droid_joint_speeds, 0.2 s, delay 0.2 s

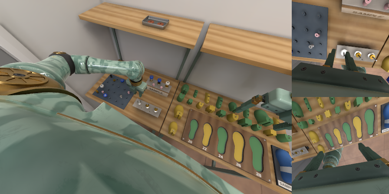R joints 98 55 -93 117 127 -108 96, 405 -242 292, 0 0 -100, 0 -100 0, 110. L joints 47 57 -70 118 90 -100 90, 352 262 102, 0 0 -100, 2 -100 0, 31. Torso joints 434. Base. Head 32 59. Camera 94 37 631, 43 27 -86, 54 -84 0

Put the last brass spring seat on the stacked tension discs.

[0.00, 0.00, 0.00, 0.00, 0.00, 0.00, 0.00, 0.00, -0.15, 0.31, 0.15, -0.45, 0.01, 0.46, -1.07, 0.72, 0.000, 0.000, 0.000, 0.00, 0.00, 0.00]
